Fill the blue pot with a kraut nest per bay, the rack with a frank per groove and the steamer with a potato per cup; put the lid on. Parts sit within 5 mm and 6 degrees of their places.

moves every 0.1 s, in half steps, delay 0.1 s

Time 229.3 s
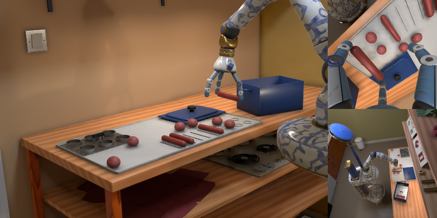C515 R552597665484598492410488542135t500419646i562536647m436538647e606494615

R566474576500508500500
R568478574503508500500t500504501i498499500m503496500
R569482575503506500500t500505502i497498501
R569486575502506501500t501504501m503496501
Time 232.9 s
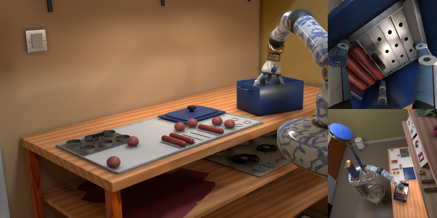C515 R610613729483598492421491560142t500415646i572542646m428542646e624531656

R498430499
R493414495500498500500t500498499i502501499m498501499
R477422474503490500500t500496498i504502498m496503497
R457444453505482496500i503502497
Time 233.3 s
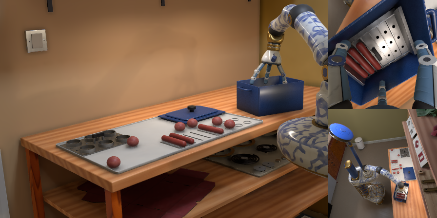C515 R609599729483598492420491560142t500416645i573542646m427542646e624526653

R441470434506476495500i502501498
R434494424508472496500
R431502420508470496500m500499500
R428502418506470495500m500499500
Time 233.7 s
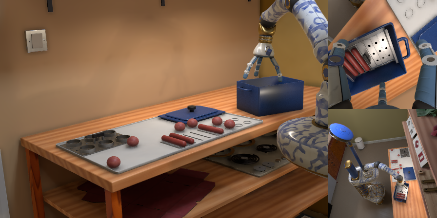C515 R597592716487599495411490544142t500412644i575544644m424544643e618510641

R429502421506470495500e467460443
R430504422506470495500
R429506421505470493500
R429508421505470493500
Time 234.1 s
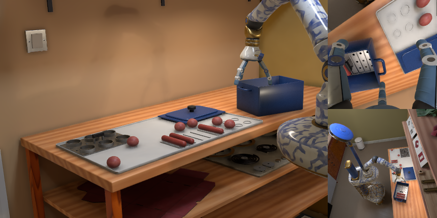C515 R582593698491600499403492522142t500412644i576544644m424543643e612500628

R429510421505470493500
R429514421505470493500
R430518422505470493500
R430520422505470493500
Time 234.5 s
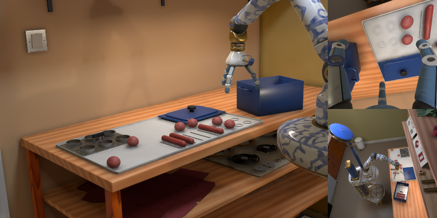C515 R566595680497600502400497499142t500412644i576544644m424543643e606496618

R430520422503470492500
R430522422503470492500
R429524421503470492500
R429522421503472492500
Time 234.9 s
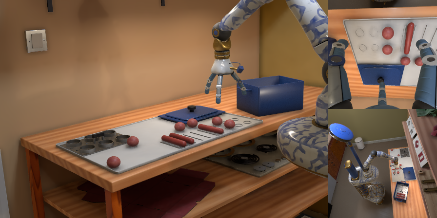C515 R551600663502600505403503476142t500412644i576544644m424543643e599496612

R430522422503472492500
R432522423501470491500
R432522423501470491500
R432522423501470491500
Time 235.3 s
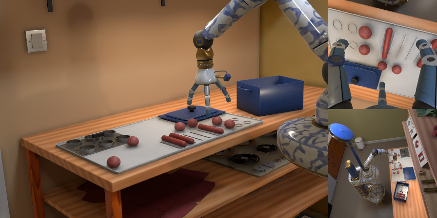C515 R537604648507599508410509458142t500412644i576544644m424543643e590499607

R432522426500472493500
R439520430500476493500
R455514449502482494500
R471510468500488497500
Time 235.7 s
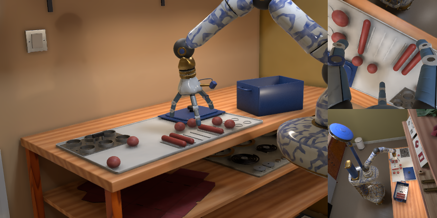C515 R521610630512599511424516437142t500412644i576544644m424543643e579506602

R486504485500494500500
hold
hold
R502500501
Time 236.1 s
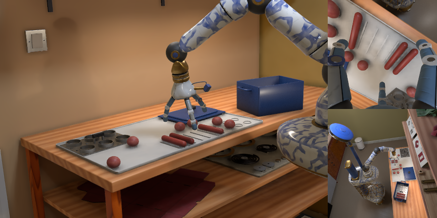C515 R517611625513598512428518433142t500412644i576544644m424543643e576508600

R502504501
R500516500
R500530500500498500500
R500544500
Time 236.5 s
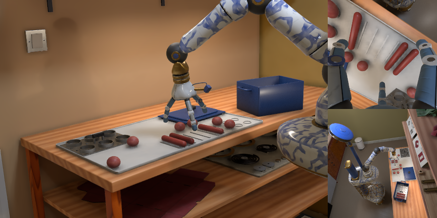C515 R517613625513598512428518433142t500412644i576544644m424543643e576509601

R500550500t500505503i498499502m502499502
R500542500t500510503i493496503m507496503
R500528500t500511502i490494503m510494503
R501512498t500502501i496497502m504498502
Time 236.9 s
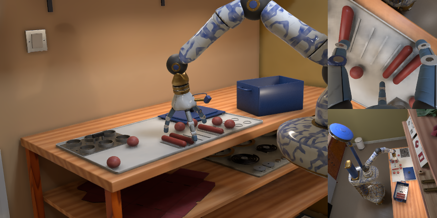C515 R516622625513598512428518433142t500417646i574543645m426542645e572513602

Rt500495499i498499500m503499500
Rt500499500i497498500m503499500
hold
Rt500506500i499500500m501500500
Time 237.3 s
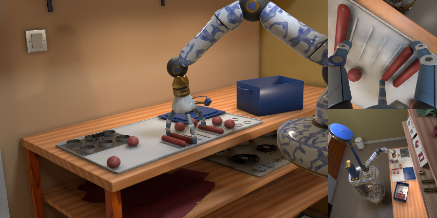C515 R517624625513598512428518433142t500418646i569539646m432539646e572514602

Rt500503501i495498502m505497502
Rt500505502i490495503m511494503
Rt500507503i485492504m515492504
hold
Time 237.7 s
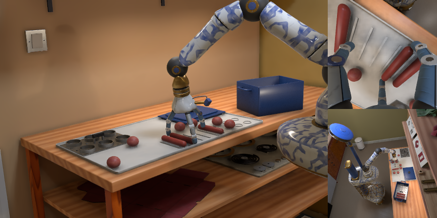C515 R517624625513598512428518433137t500424648i568538646m434537647e572514602

R502494501
R503476502
R509458511
R530446533500502500500t500490497i499503499m500504499
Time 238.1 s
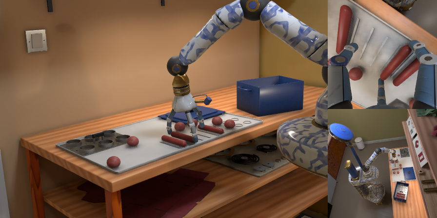C515 R517622625513598512428518433130t500430650i567534647m434533647e573513602

R550444554500506500500t500494497i499504500m500505499e543458508
R562452568500506500500i498504499m500505499
R569460573500506500500i497504500m502504500
R571464577501508498500i496502500
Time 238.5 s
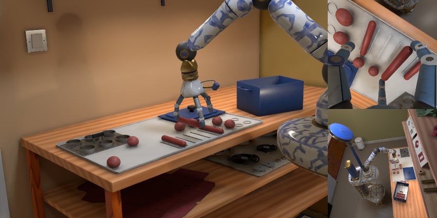C515 R526611636512598512426517435138t500424647i568537646m433538646e582504604

R571464577503508500500m503501501
R569466575503506500500i496500501m504500501
R569466575501506498500m504499501
R569464575501506498500i496499502m505498501
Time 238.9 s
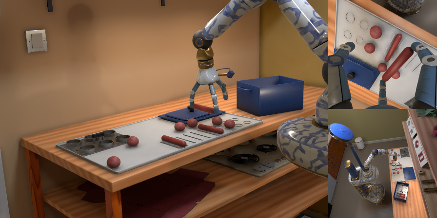C515 R542603653513598513423518439139t500424647i567540646m432540646e592498608

R569464575502506501500
R569464575502508501500i495498502m505498501
R571466577503508500500
R571472577501506498500i494497502m505498502
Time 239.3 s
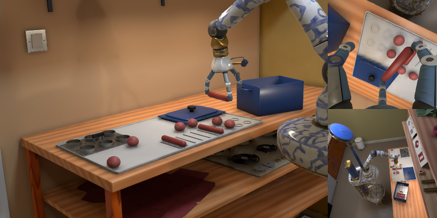C515 R558595670513598513420518443138t500424647i567540646m433539646e601495612

R570476578503506500500
R573482578503508500500i493497502m506498502
R574486579503508500500
R573492580502506501500
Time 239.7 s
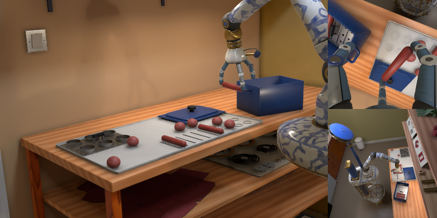C515 R573590687514598513417519448137t500424647i567538647m433538646e607495617

R573498580502506501500m507498502
R576500580503508500500i493498501
R574498579503508500500i492498501
R573498580503506500500i492499501m508498502
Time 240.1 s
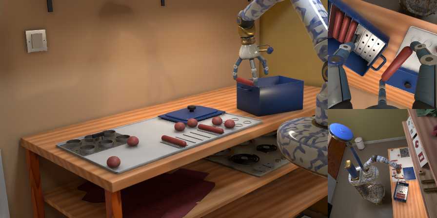C515 R590589704514598513414519452137t500424647i567537647m433538646e611499627

R573498580503506500500
R571498577504506501500
R562500568504506501500m509498502
R546500549
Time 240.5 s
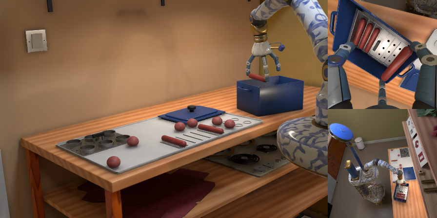C515 R606588722514598514412519457136t500425647i566537646m433538646e616506637

R529498532502502501500i492500502
R512498514i491500503m509498502
R503500502
Rm510499502
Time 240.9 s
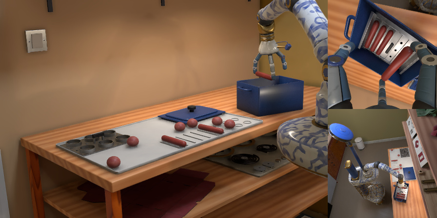C515 R613588730514598514411518459137t500425647i567538646m434537646e619511643

Ri490498502
R500502500
R497518500497500498500
R496538499493500495500i490498502
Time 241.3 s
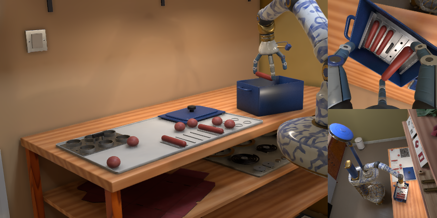C515 R613589730514598514411519459136t500425647i567538646m434538646e619511643

R496562499491500496500i489498502m510499502
R498578499491498496500
R500580500e483536520
R500570500i489498503m511499503
